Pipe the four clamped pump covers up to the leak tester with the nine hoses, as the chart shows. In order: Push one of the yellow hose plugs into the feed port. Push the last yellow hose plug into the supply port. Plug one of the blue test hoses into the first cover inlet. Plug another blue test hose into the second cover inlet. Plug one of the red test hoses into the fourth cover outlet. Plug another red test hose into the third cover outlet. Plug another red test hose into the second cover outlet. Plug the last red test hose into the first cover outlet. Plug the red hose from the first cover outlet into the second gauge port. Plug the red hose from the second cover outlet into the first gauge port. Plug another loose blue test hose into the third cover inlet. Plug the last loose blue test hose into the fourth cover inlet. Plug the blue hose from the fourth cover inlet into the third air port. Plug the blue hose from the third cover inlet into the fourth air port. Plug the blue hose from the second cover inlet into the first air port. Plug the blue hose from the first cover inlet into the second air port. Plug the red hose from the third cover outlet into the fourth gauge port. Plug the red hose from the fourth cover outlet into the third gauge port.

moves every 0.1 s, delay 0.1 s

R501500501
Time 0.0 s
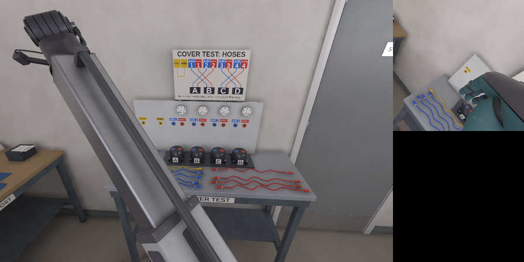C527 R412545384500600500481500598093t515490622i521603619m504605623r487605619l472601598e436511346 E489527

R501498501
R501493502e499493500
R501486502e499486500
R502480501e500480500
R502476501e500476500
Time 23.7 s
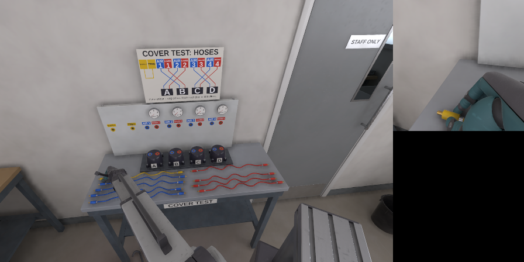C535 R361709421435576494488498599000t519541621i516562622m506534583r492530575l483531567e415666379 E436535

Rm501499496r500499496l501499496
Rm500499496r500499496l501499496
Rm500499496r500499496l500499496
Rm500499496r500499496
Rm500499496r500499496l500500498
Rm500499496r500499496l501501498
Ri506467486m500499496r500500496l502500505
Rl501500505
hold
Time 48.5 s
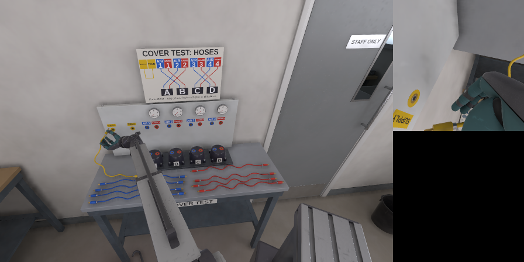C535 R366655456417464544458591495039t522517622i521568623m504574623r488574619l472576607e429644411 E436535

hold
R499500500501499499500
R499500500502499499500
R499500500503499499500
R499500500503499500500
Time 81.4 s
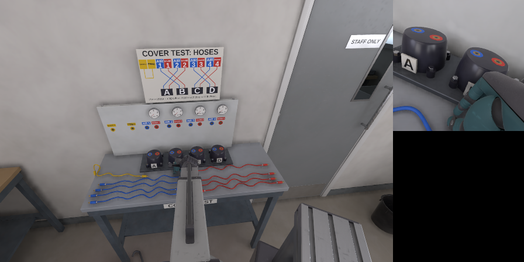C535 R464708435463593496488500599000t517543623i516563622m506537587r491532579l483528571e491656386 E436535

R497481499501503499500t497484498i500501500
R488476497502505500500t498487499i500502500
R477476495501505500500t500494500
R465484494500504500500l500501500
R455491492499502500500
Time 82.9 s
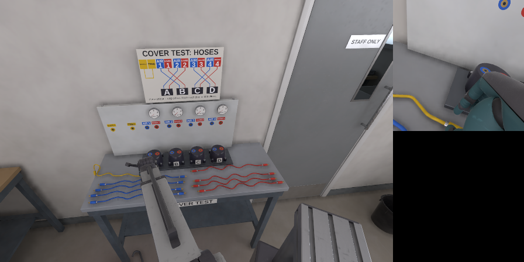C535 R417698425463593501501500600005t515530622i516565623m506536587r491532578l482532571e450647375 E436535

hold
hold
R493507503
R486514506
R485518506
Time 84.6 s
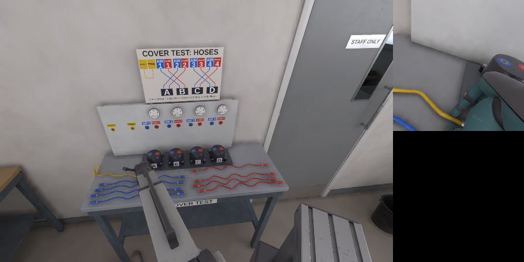C535 R411708427463593501502500600000t516532622i519556621m506536587r491532578l482532571e444656378 E436535

Ri502497499
Rt501512497i501491497
Rt500512496
Rt500513496i499491497
Rt500513496
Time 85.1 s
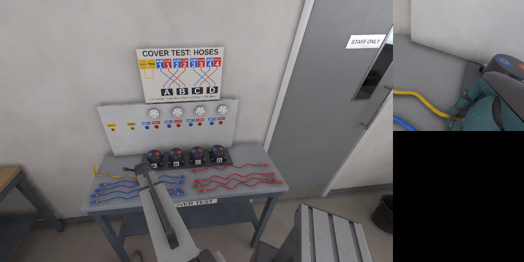C535 R411708427463593501502500600000t519541622i522557621m506536587r491532578l482532571e444656378 E436535

Rt500514496
Ri499491497
Rt501514495
hold
Rt501514495
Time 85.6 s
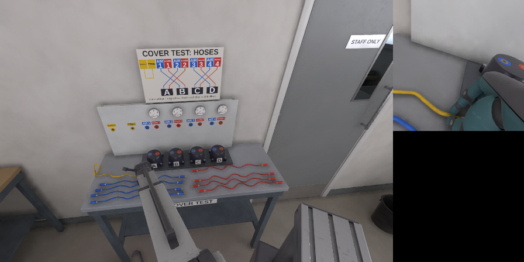C535 R411708427463593501502500600000t519543622i522560622m506536587r491532578l482532571e444656378 E436535

hold
Rt501515495
hold
hold
Rt500514495
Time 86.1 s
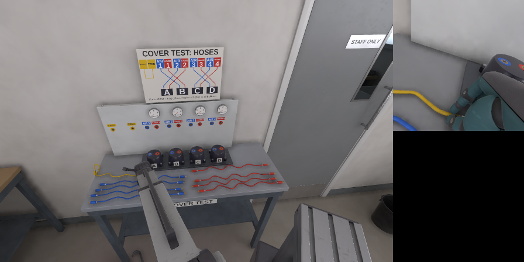C535 R411708427463593501502500600000t519545623i522561622m506537587r491532578l482532571e444656378 E436535

Rt500515495i498488497
hold
Rt501515494i499489497
Ri499492498
hold
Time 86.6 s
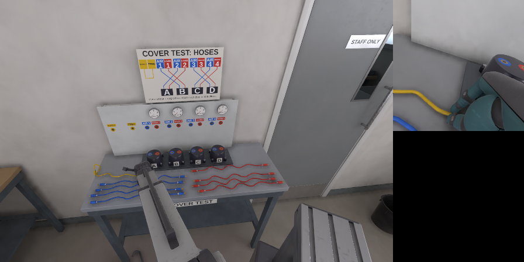C535 R411708427463593501502500600000t519547623i522562623m506537588r491532578l482532571e444656378 E436535

R500500501i499490497
R502495501t501515494
R504489502i499488497
R505485501i499488497
R505486501i499488497
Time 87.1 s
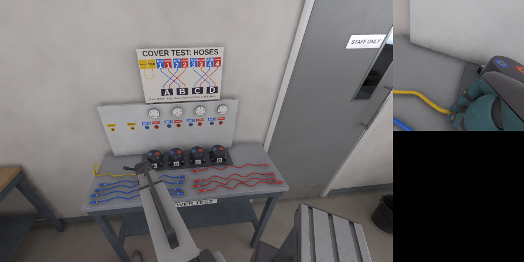C535 R413706428463593501502500600000t519548623i522564623m506537588r491532578l482532571e445654378 E436535

hold
R500498500
hold
hold
hold
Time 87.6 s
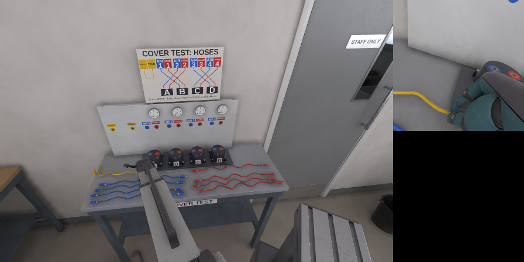C535 R414702428463593501502500600000t519549623i523564623m506537588r491532578l482532571e447651378 E436535

hold
hold
R509500502499499500500
R520500503
R528500504499498499500
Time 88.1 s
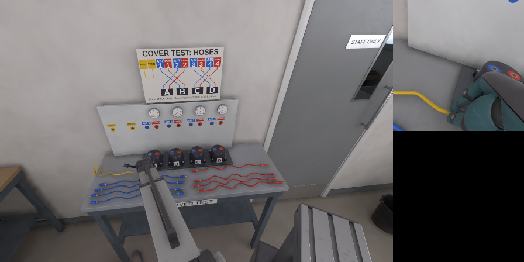C535 R414702428463593501501500600000t519549623i523564623m506537588r491532578l482532571e448651378 E436535

R530500505
R531500505500498499500
R532500504
R532500504499499499500
R531500505499499499500
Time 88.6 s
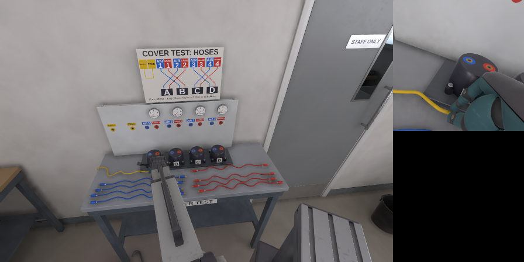C535 R430702430463593498498501600000t519549623i523564623m506537588r491532578l482532571e462650380 E436535

R531500505500498500500
R532500504501498500500
R532500504
R532500504501499500500
R530502504501498500500
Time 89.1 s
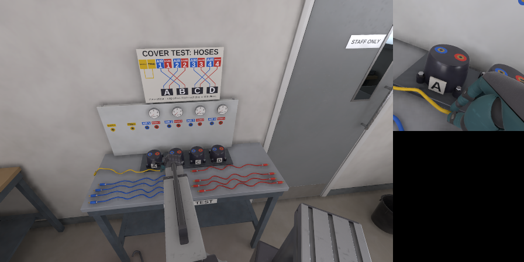C535 R447702432463593498495501600000t520549623i523564623m506537588r491532578l482532571e476650382 E436535

R528505504
R523507504500499500500
R518509503500499500500i498488497
R513511502500498500500i498488496
R509510501i499489497
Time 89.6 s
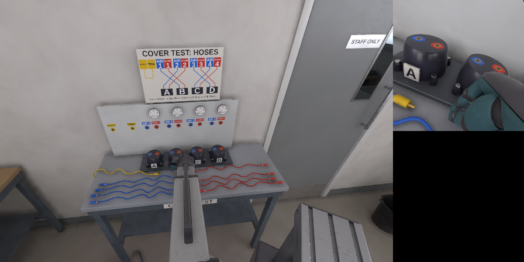C535 R462705434463593497493500600000t519551622i522561622m506537588r491532578l482532571e488653384 E436535

R505506501i499490497
Ri499488496
Ri499488497
R499500500i499488496
hold
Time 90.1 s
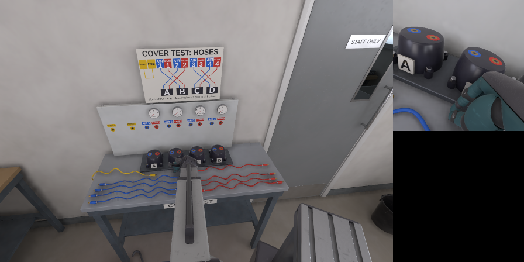C535 R465707435463593497491500600000t519551622i522561622m506537588r491532578l482532571e491655385 E436535

Ri499492498
Ri498489497
Ri498488496
Ri499491497
Ri499491497
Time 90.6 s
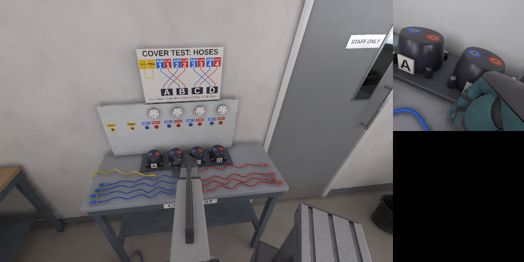C535 R465707435463593497491500600000t519551622i522561622m506537588r491532578l482532571e491655385 E436535

Ri499488496
hold
hold
hold
hold
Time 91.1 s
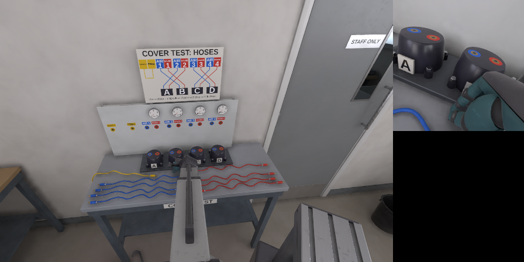C535 R465707435463593497491500600000t519551622i522561622m506537588r491532578l482532571e491655385 E436535

hold
hold
hold
hold
hold
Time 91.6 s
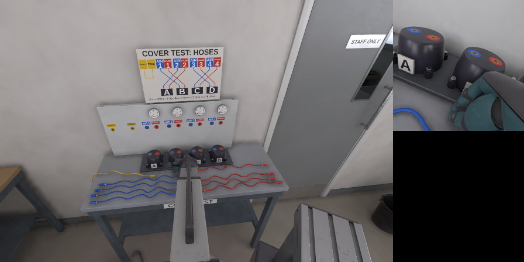C535 R465707435463593497491500600000t519551622i522561622m506537588r491532578l482532571e491655385 E436535

hold
hold
hold
hold
hold
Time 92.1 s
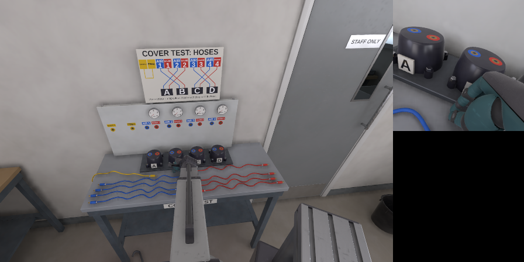C535 R465707435463593497491500600000t519551622i522561622m506537588r491532578l482532571e491655385 E436535

R499491499501501500500t500507496i498491497
R498483499502503501500t496483500i494503501
R493479497502505501500t496477499i494507501
R488481496502505501500i496507501
R481489494501503502500t497486500i498505500
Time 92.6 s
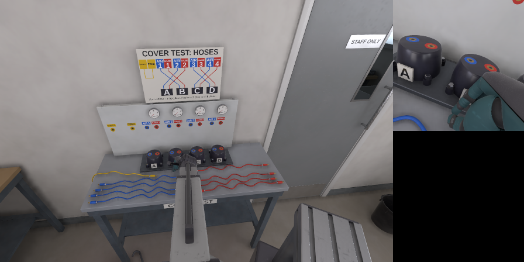C535 R464702434462592500495498600000t518541622i518563622m506536587r491532578l482532571e489651383 E436535

R476498492499502502500t499495500i499501500
R474503491
R473505491499500501500
R473505492499500502500t500501500
R475506492t500501500
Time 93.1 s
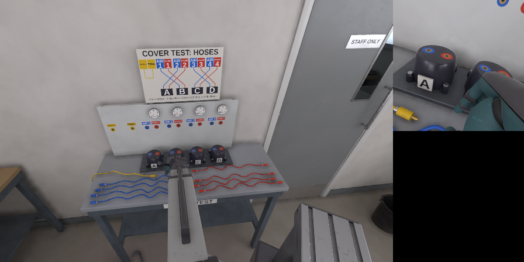C535 R452700430460591501499498600009t515528622i515567623m506536587r491532578l482532571e480650378 E436535

R478505493499500501500
R482504494499500501500
R489502497
hold
hold
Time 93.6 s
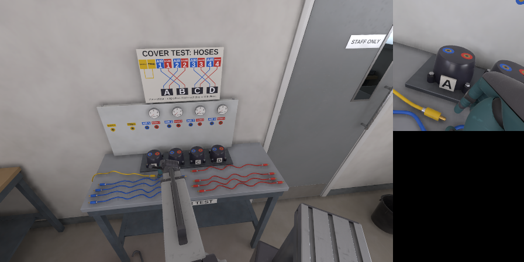C535 R442702427458591500499500600008t515529622i515567623m506536587r491532578l482532571e473652376 E436535

R499500500
R497500500
R491501501499499500500
R484503503499497500500
R478504504500496500500
R478505504500495500500
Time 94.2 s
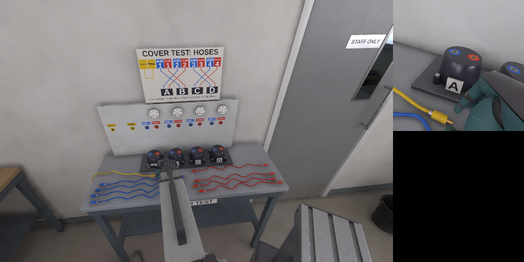C535 R438703427458591498496501600008t515529622i515567623m506536587r491532578l482532571e471652377 E436535

R484508503
R491510501
R496510500
R499509500
R500506501
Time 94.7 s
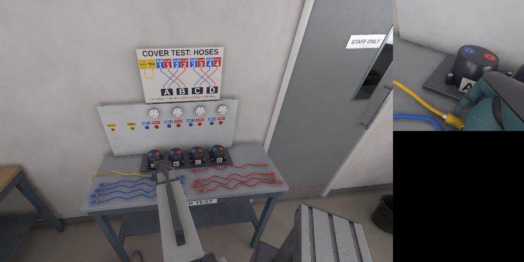C535 R432707428458591496493501600008t515529622i515567623m506536587r491532578l482532571e466656379 E436535

R499504501
hold
hold
R498502501501500500500t498502500i500496499
R499501500501500501500t498503500i500494499
Ri500496499
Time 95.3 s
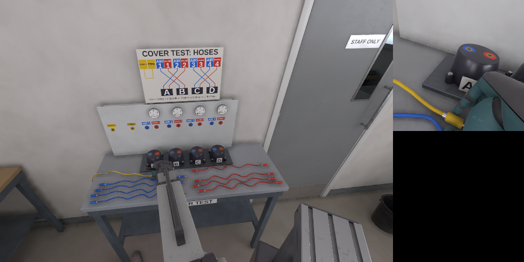C535 R432708428457590496492500600007t516529622i515565622m506536587r491532578l482532571e466656380 E436535

R499502501t499504500i500501500
R499502501t499504500
hold
R499502500t499504500i499502500
Rt499504500
R499502501
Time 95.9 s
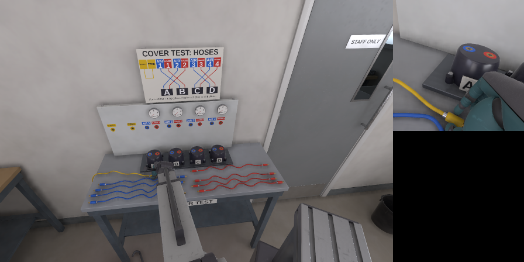C535 R432708428457590497493500600003t516533622i515565622m506536587r491532578l482532571e466657380 E436535

Rt499504500
Ri500506501
Rt499504500
hold
Rt498504500
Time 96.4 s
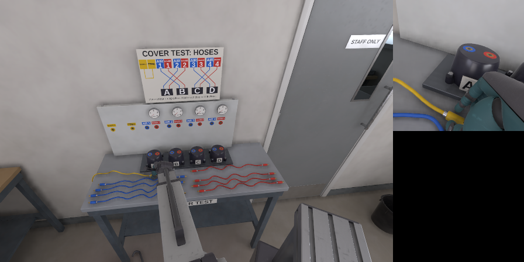C535 R432708428457590497493500600001t517537622i515570623m506536587r491532578l482532571e466657380 E436535

Rt498504500
hold
Rt498504500
Rt498504500
hold
Rt499506497i501490499m500500499r500500499l501500499
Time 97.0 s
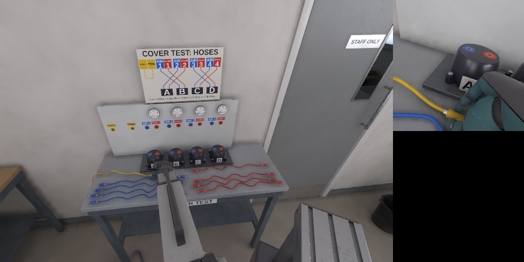C535 R432708428457590497493500600000t517541623i515571623m506536587r491532578l482532571e466657380 E436535

Rt498504497i500492499m500498496r500499496l501500497
Ri500493499l502499496
Rt499514494i501485497m500498496r500499496
Rt501525487i504474492m501498496r500499496l501499496
Rt503532482i506467488m501498496r500499496l501499496
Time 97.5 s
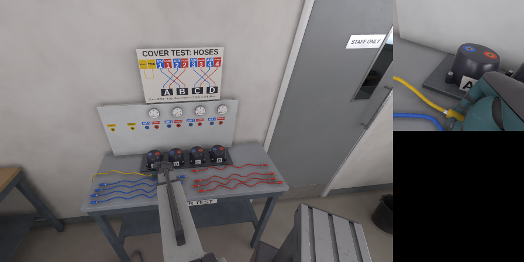C535 R432708428457590497493500600000t517542621i515565623m506535584r492531575l483531567e466657380 E436535

Rm501498496r500499496
Rt503531481m500498496r500499496l501500496
Rm500498496r500499496
Rm500499496r500499496l501500497
Rl502499504
Rt502530482l502500504
hold
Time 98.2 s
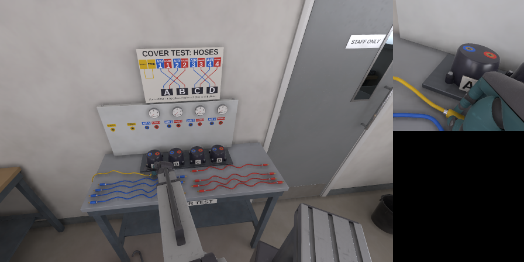C535 R432708428457590497493500600000t518543621i515564623m506534580r492529569l484530561e466657380 E436535

Rl501500505
hold
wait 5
R501494500500499500500
R503487501
R506484501501499500500
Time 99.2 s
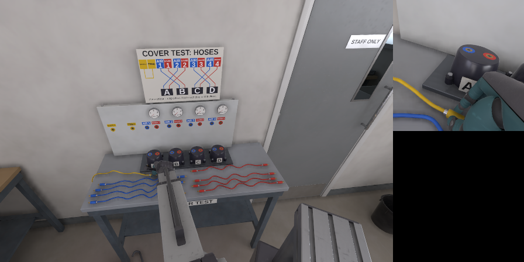C535 R433707428457590497492500600000t518543621i515564623m506534580r492529570l483529564e467656380 E436535

R508485501
R509487500
R511489501
R513492501499500500500
R513492501
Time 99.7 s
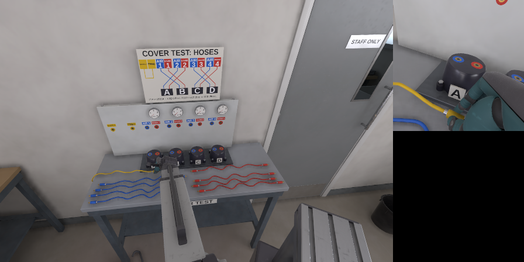C535 R438699429456590497491499600000t518543621i515564623m506534580r492529570l483529564e471650379 E436535

R512492501
R513492501
R513492501
R513492501500501500500
R513492501
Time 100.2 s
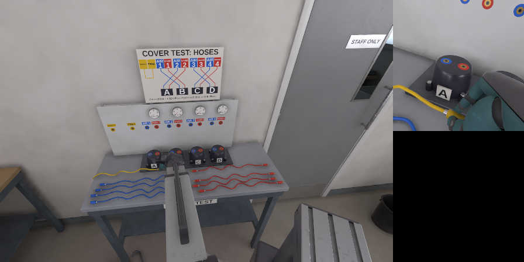C535 R445695429456590496491500600000t518543621i515564623m506534580r492529570l483529564e477647380 E436535

R512492501
R512492501
R511493501
R507495500
hold
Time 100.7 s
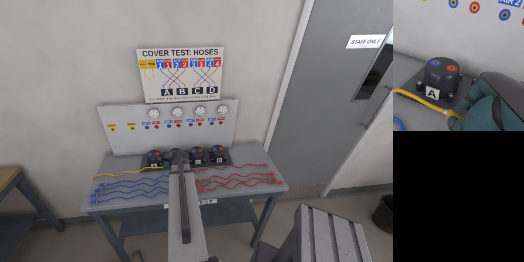C535 R452691429456590497492500600000t518543621i515564623m506534580r492529570l483529564e483643379 E436535

hold
hold
R503500501
R507499502
R510498502
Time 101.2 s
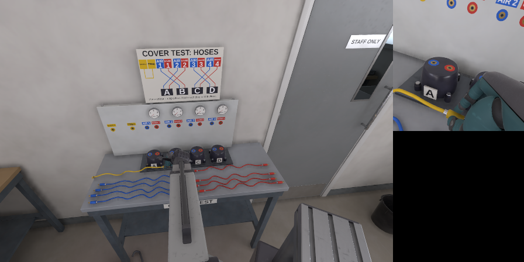C535 R453691429456590497492500600000t518543621i515564623m506534580r492529570l483529565e484643379 E436535

R509498501
R509499501
R509499501
R510498502
R510498502
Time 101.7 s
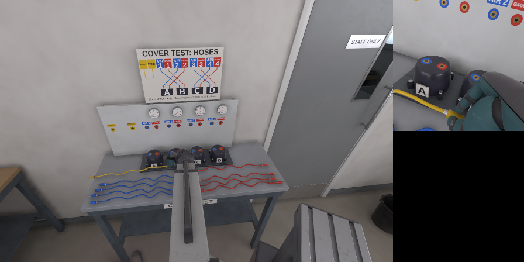C535 R458690430456590497492500600000t518543621i515564623m506534580r492529570l483529565e488642380 E436535

R510498501
R509499501
R510498501
R510498502
R511498502
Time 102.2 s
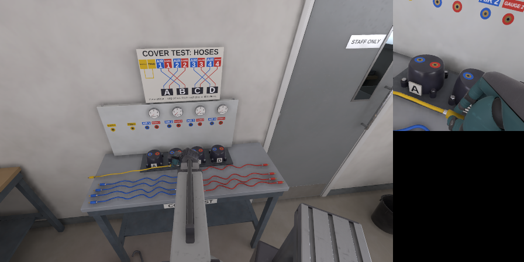C535 R464689431456590497492500600000t519549619i516558621m506534580r492529570l483529565e492642380 E436535

R510499501l501500504
R509499501
R508499501l501500504
Rl501500504
Rl502500504
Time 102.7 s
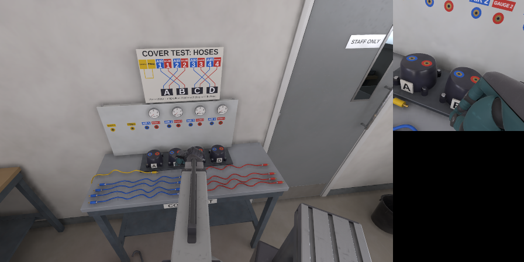C535 R470688432456590497492500600000t519549618i516558621m506535580r492529568l482528568e497641381 E436535

R499500500
Rl502501502
hold
hold
hold
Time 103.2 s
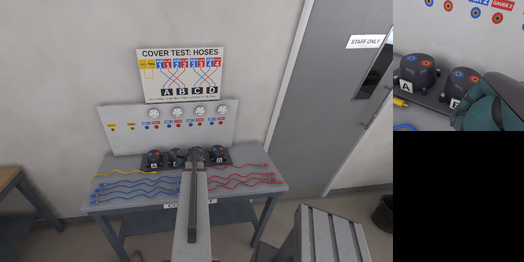C535 R470688431456590497492500600000t519550618i516558621m506535580r492529567l483528571e497641381 E436535

hold
hold
hold
hold
hold
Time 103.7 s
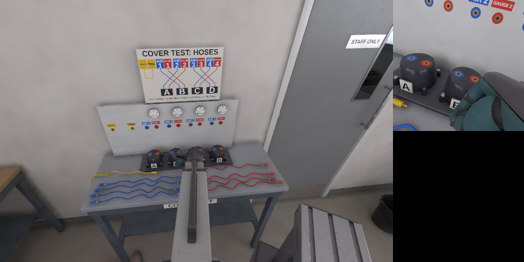C535 R470688431456590497492500600000t519550618i516558621m506535580r492529567l483528571e497641381 E436535

hold
hold
hold
hold
hold
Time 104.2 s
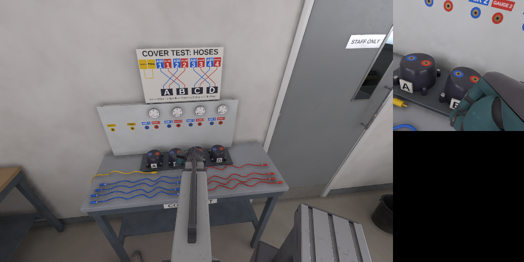C535 R470688431456590497492500600000t519550618i516558621m506535580r492529567l483528571e497641381 E436535

hold
hold
hold
hold
hold
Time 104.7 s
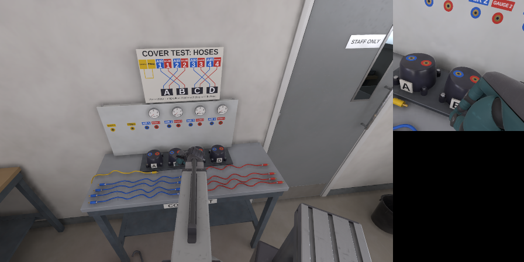C535 R470688431456590497492500600000t519550618i516558621m506535580r492529567l483528571e497641381 E436535

hold
hold
R489499501499500499500t499512493i502490497m500501504r499502510l500504499
R477498501499499499500t496483503i499506501
R464498501499498498500t496479503i499509501r499502509l500504499
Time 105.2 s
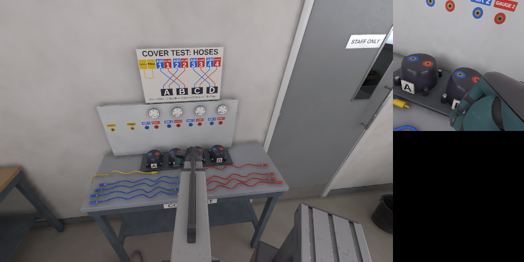C535 R468688432456590496492500600000t519549618i516558621m506535580r492529569l482529572e496641381 E436535

R456498501499498498500i499508501m500501503r500501503
R451497502499498498500t498490501m500501504r500501502
R448497502499498498500i500501500m500501502
R447497502499498498500m500500502
R447497501499498498500m500500501
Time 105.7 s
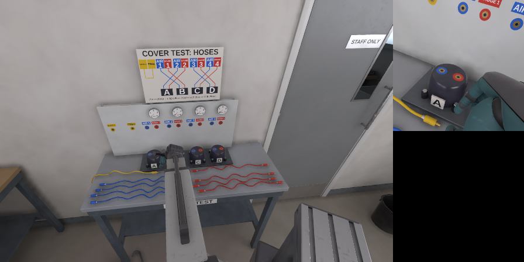C535 R446687432460591493489503599007t515530621i516566622m506536585r492531578l481532570e477639384 E436535

R448497501500498499500
R447497501501499499500t500501501i500499500
R447497502501499499500
R447497502501499499500
R447497501
